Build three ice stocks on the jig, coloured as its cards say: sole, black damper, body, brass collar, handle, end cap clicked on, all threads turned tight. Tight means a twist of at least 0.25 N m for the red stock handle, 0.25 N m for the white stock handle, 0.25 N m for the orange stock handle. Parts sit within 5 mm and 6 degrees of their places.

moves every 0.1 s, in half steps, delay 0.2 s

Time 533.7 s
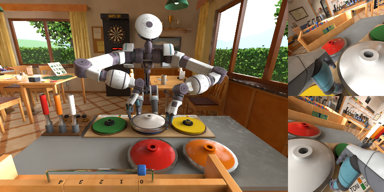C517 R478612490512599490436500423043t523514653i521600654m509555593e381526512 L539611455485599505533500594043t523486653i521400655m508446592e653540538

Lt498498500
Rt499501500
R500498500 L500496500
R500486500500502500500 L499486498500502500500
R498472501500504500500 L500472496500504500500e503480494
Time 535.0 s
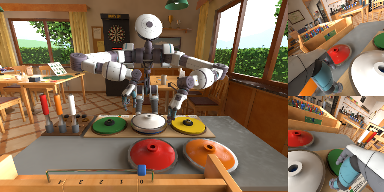C517 R470593483511599488430500429037t521518653i521597654m508554593e372514518 L539595437486599506541500591037t521482653i522403655m508446593e647532526

R527512393500508500500t500502500i500498500 L499508385500506500500e437506441
R534510393499508498500t500499500i500502500m500500501 L499508385498508501500e433506443
R537510394497508499500 L498510386497508499500e427508445
R537512394497506499500t500499500 L496510387497506499500e420508444
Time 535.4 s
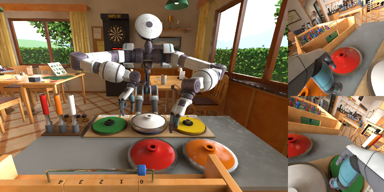C517 R471595462510599489426500432034t521521653i521595654m509554593e380513511 L538596413486599508545499589035t521480653i522403655m508446593e634532514

R539514395498506501500 L496512387497506499500e410510443
R539514398500508500500 L498514386497506499500e401510443
R536516406497508499500 L498516395497506499500e396508446
R532518418497508499500 L499518409497506499500
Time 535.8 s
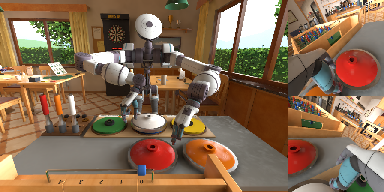C517 R478598440509599489423500436035t521520653i521596654m509554593e393515502 L538598390486599509550499586035t521480653i522403655m508446593e616534502

R526518437497506499500 L499516429497506499500
R518518455497506499500 L497520451497506499500
R510516476497506499500 L500520475498506497500
R504514491 L500516491
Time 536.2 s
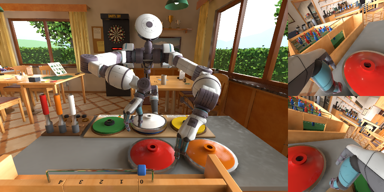C517 R484602425509599488420500441035t521520653i521596654m509554593e403518497 L537601373486599509555500584035t521480653i522403655m508446593e595535494

R502508499498502501500 L501510497499502498500
hold
hold
hold
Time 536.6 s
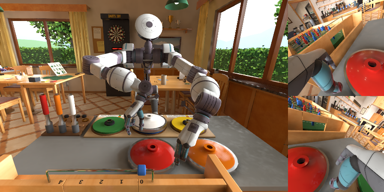C517 R485604423509599487418500443035t521520653i521596654m509554593e405519496 L537604371487599509557500582035t521480653i522403655m508446593e591536493

hold
R499510498 L498510501
R499524498 L496522500
R501542497 L496540500
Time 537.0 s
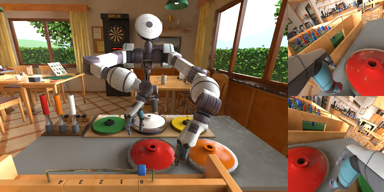C517 R485604422509599487418499443035t521520653i521596654m509554593e405519496 L537604371487599509557500582035t521480653i522403655m508446593e591536493

R501550497 L496550498
R499556498 L499556498
R499552498 L500552500
R501542502 L500540500
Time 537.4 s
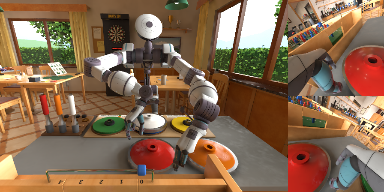C517 R485614422508599487418499443035t521520653i521596654m509554593e407524496 L537614371487599510557500582035t521480653i522403655m508446593e586540493

R501528502 L498528501
R504518495 L494518506
R510514490 L490514510
R517508486 L485510518
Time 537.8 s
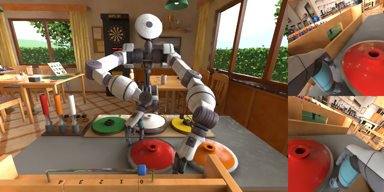C517 R485621422508599487418499443035t521520653i521596654m509554593e409528496 L536620371487599509557500582035t521480653i522404655m508446593e583543493

R521506481 L478510522e536504512
R524506477t503499500 L475510525500500500500
R523506476t506501501i500499500 L474510526t503500500i500502500
R524506477t510502501i501497500m500500499 L471510526t507499501i500503500m500500499
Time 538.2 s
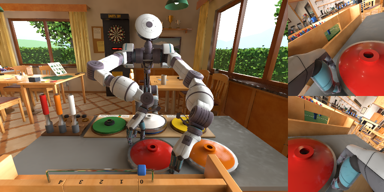C517 R488621419509599488418500442033t512522652i521596654m509554593e412529495 L533620375488599508557500582033t514478652i521403655m508446593e589544495

R526506476t511507501i501492500m500500497 L468510525t510495500i501510499m500500496
R524506477t513510500i502487499m500499496 L464510522t511491500i502517498
Rt513510500i502485498m500500496 Lt512491500i503520498m500500496
Rt514508501i502485499m500500496 Lt512491500i503522498m500500496
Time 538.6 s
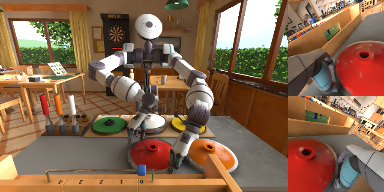C517 R489621418508599488417500444031t507525651i521599655m509554590e414529494 L533620377488599507555500584030t509472651i520399655m508445590e594544497

Rm500500496 Li503521498m500500496
Rt515506501i502486499m500500496 Lt513493500i503520498m500500496
R524506482m500500496 Lm500500496
R524504482m500500496 L460508518t513494500i503519498m500500496
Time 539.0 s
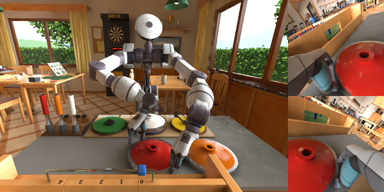C517 R489621417508599488417500444030t506526651i521600655m509554585e415529494 L533620376488599507554500584029t509472651i520399655m508445585e594544497

R524502482m500500496 L459506521m500500496
R526500481m500501497 L457504522
R526498481 L457502522m500499498
R524494482 L456498520
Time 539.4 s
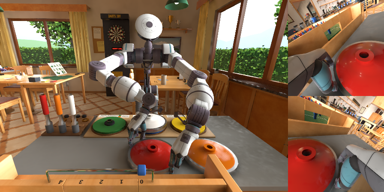C517 R489621417507599488417500444030t506527651i521600655m509555580e415529494 L533620377488599507553500585029t509471651i520398655m508445580e595544497

R524488482 L456492520
R525482483 L457486522
R525474483 L459478521
R525464483 L459468521
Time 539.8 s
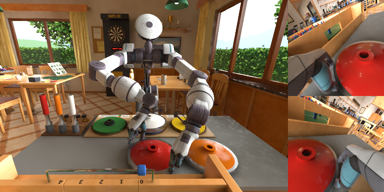C517 R489621417507599489417500444030t506527651i520600655m509555579e415529494 L533620376488599508553500585029t509471651i520398655m508444579e596544497

R526452485 L459458521
R525442488 L461452524
R526436490t516506501i503483498m500501499 L463450528
R526436490 L466450529
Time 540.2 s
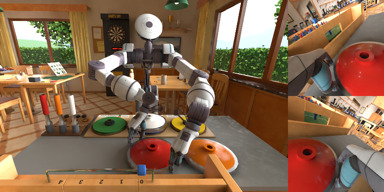C517 R489617417507599489417500444030t506528651i520601655m509555579e414527494 L533615376489599508553499585029t509471651i520398655m508444579e597541497

R526436490496492498500 L468450532500506504500
R525438491496488498500 L471450537500502504500e539478508
R525438491494482497500 L476450546500496504500
R524440493494478497500 L479450551501492506500
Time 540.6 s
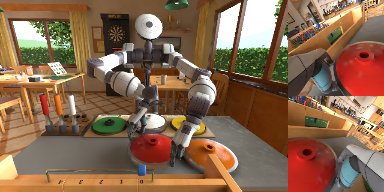C517 R489610418508599490418500442030t506528651i520601655m509556579e412522494 L534608378489599508551499586029t509471651i520398655m508444579e603538498

R524442493496476498500 L480452557501490506500
R527444494496476498500 L480454557500490504500
R529444498496476498500 L480456557500490504500
R530448499496474498500e489466501 L479458560500490504500
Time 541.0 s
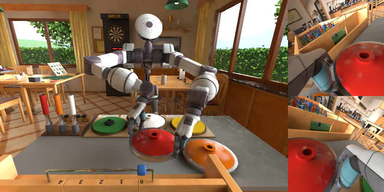C517 R488603419509599490426500433030t506528651i520601655m509556579e407518495 L538602385488599506540499592029t509471651i520398655m508444579e616533502

R531450503495474496500 L479458560498490505500
R534450504495476496500 L480458562498490505500
R536452507495476496500 L481460564500490504500e541482523
R538454506495474496500 L480460562500490504500e538482522
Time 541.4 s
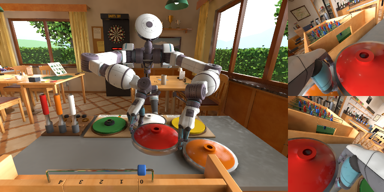C517 R489598421510599492435500424030t506529651i520602655m509556579e402513497 L542597393487599504527499596029t508471651i520398655m508444579e626531508

R539454508495474496500 L480462562498490505500e536486523
R537456509496476498500 L476464559498490505500
R537464504496480498500 L472470544
R533472502 L465476527498504505500
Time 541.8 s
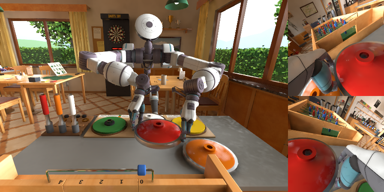C517 R490594423511599493445500416030t506529651i520602655m509556579e398510499 L546593402487599503515499599029t508471650i520398655m508444579e635528513

hold
hold
R536470503495486496500 L467474530498502505500
R540462510495478496500 L474466552498494505500
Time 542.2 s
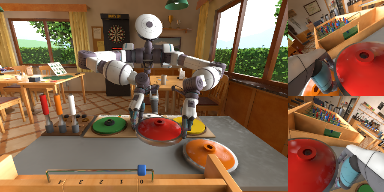C517 R490593423511599493448500415030t506529651i520602655m509556579e398510499 L547593404486599503513499599029t508471650i520398655m508444579e636528514

R543458515495474496500 L479462565498490504500
R544458517495474496500 L479464565496490505500
R544462517497474495500 L480466562498490504500e523490519
R546464516497472495500 L479470560498488505500e522488518
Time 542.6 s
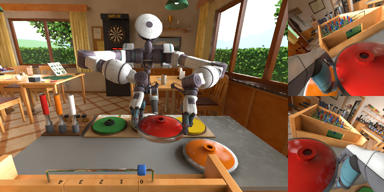C517 R492590425512599494457500410030t506529651i520602655m509556579e395508500 L550590412486599501501499600029t508471650i520398655m508444579e642527520

R547466517497472495500 L479468560498488504500
R546466520498472497500 L480468562498490504500
R547466522498474497500 L479466560498490504500
R550466522497472495500 L481468559498490504500
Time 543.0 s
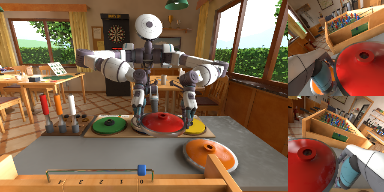C517 R494588428513599497470501405030t506529651i520602655m509556579e392507502 L554588423486599499488499599029t507471650i520398655m508444579e648526525

R550470522497472495500 L481472559498488504500
R550470522497474495500 L480474557496488505500
R550472527497476495500 L479476553498492504500e511492512
R551474533497480495500 L482478549498498504500
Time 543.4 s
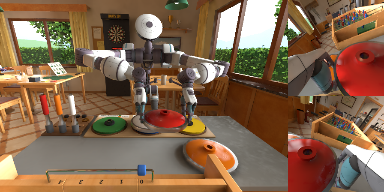C517 R498586431513599498482501402030t507529651i520602655m509556579e391505503 L557585433486599497475499597029t507471650i520398655m508444579e652526530

R549478539 L483478544498502504500
R550484543t515505501i503480499 L484484541
R550490543498490497500 L483490535
R548494540e521500488 L482496533
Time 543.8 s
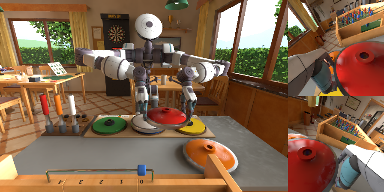C517 R501586436514599499487500401030t507529651i520602655m509556579e391505503 L561585442486599497470499595029t507471650i520398655m508444579e656525535

R545502534t515507501i503479498e521504488 L481504527
R542508529t515507500e519508489 L478508522
R538508522e516510491 L473508513
R534504515e514508492 L468504509
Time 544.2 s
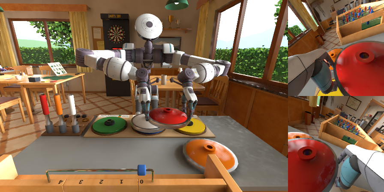C517 R504590441513599499488500401030t507529651i520602655m509556579e392507502 L563589447486599497470498595029t507471650i520398655m508444579e659526540

R532494512 L466496505495508503500
R532490512 L465490504
L467484503
hold
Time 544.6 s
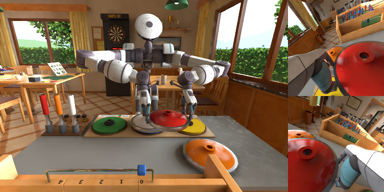C517 R504593442513599499488501401029t507529651i520602655m509556579e393509502 L564593448487599497470499595029t507471650i520398655m508444579e659528540

hold
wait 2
R544480517 L474480508
R558480525 L487480517
R576480537 L501482527
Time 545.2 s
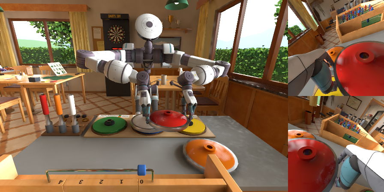C517 R505593442513599499488500401029t507530651i520602655m509556579e393509502 L564593448487599497470499595029t507471650i520398655m508444579e659527541

R588480546 L514482536
R603480556 L528482546e537476557
R612482563 L538482554e543470572
R616484567 L544484558e540470579
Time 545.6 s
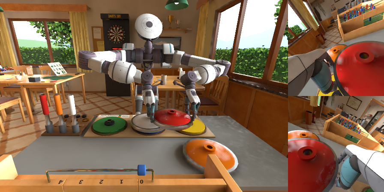C517 R514594448513599499487500401029t506530650i520602655m509556579e400511498 L574593454487599497470499595029t507471650i520398655m508444579e666525551

R617486569 L545488559e538470584
R616490567 L546494557
R614496567e595512469 L543498556
R608504561e594516475 L539506552
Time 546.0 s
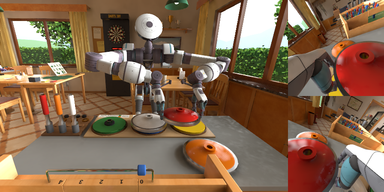C517 R531595459513599498488500401029t506530650i520602655m509556579e415514492 L590594465487599497469499595029t507471650i520398655m508444579e674518570

R599512557e588522480 L529514548
R581524546e573528486 L511524535
R563528533 L492528523
R546522520 L475524509
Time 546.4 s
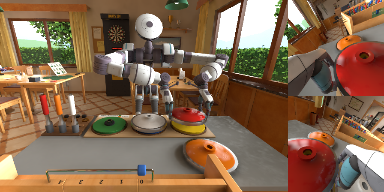C517 R545601469513599498488500401029t507530651i520602655m509556579e429519488 L604600475487599497469499595029t507471650i520398655m508444579e678514585

R537512513 L464516502
R531502510 L461506499
R530498513 L459500500
R532492512 L461494499
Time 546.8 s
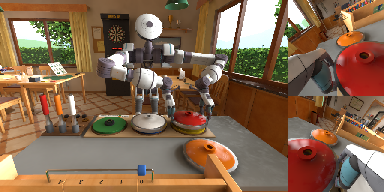C517 R547608470513599499488500401029t506530650i520602655m509556579e432523488 L606607476487599497469499595029t507471650i520398655m508444579e678515585

R531490510 L461494499
R531490510 L459494500
R531494510 L459498500
hold
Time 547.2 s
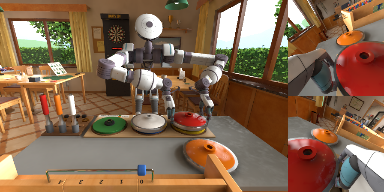C517 R547609470513599498488500401029t507530650i520602655m509556579e432524488 L606608476487599496469500595029t507470650i520398655m508444579e678515585

hold
R531496510
hold
R531494510
R531490510 L460490498
R531484510 L460484498
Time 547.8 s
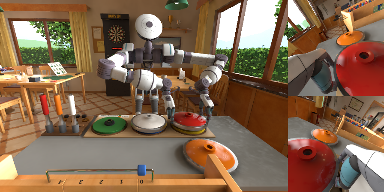C517 R547609470513599497488499401029t507530650i520602655m509556579e432525488 L606609476487599496469500595029t507470650i520398655m508444579e678515585

R533480509 L460480498
R533476509 L461478499
R531474510 L459478500
L459478500
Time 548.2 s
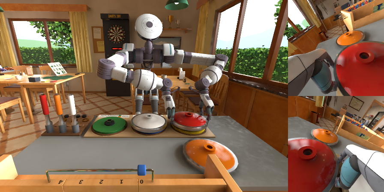C517 R547609470513599498488500401029t507530650i520602655m509556579e432524488 L606608476487599497469499595029t507470650i520398655m508444579e678515585

hold
hold
hold
R528482509 L457486497
R526484509 L455488498
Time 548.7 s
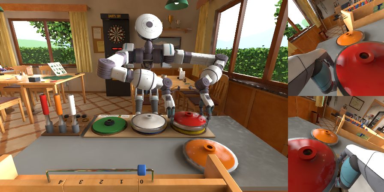C517 R547608470513599499488500401029t507530650i520602655m509556579e432524488 L606608476487599497469499595029t507470650i520398655m508444579e678515585

R527488510 L455490498
R529490511 L458492499
R531490510 L459494500
R531494510 L459498500
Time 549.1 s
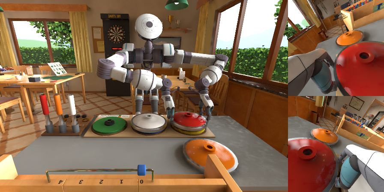C517 R546609470513599498488500401029t507530650i520602655m509556579e431524488 L606608476487599497469499595029t507470650i520398655m508444579e678515584

hold
hold
hold
R533486509 L461492499
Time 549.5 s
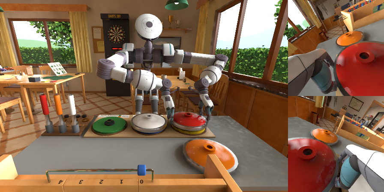C517 R546609470513599497488499401029t507530650i520602655m509556579e432525488 L605608476488599495469501595029t507470650i520398655m508444579e678516584

R533480509 L461486499
R533476509 L460482498
R531474510 L460480498
R531474510 L460478498
L459478500
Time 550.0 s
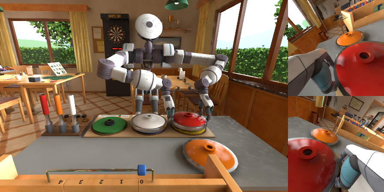C517 R546609470513599498488500401029t507530650i520602655m509556579e431524488 L606608476487599496469500595029t507470650i520398655m508444579e678515584

hold
hold
hold
R532480507 L461486497
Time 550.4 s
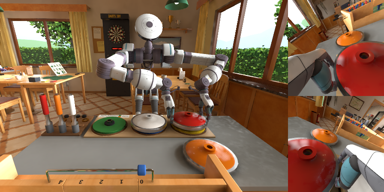C517 R546608470513599499488500401029t507530650i520602655m509556579e431524488 L605607476487599497469499595029t507470650i520398655m508444579e678515585

R532482507 L460488495
R532488507 L460490495
R533492509 L460494498
R531492510 L461494499
R531488510 L459494500
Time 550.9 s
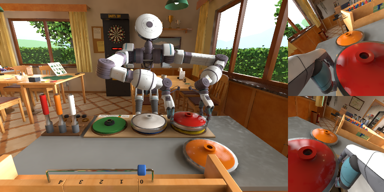C517 R546609469513599499488500401029t507530650i520602655m509556579e432525488 L606608475487599497469499595029t507470650i520398655m508444579e678516584

R531486510
hold
hold
hold
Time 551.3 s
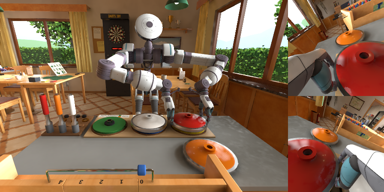C517 R546611469513599499488500401029t506530650i520602655m509556579e432525489 L606610475487599497469499595029t507470650i520398655m508444579e678516584

R531486510 L460490498
R531492510 L461496499
R527498510 L463500500
R522496510t511507500 L469498499t511494501i503520498
R512494509t510502501i502484498m500499503 L480496502t510498501i502516499m500501502
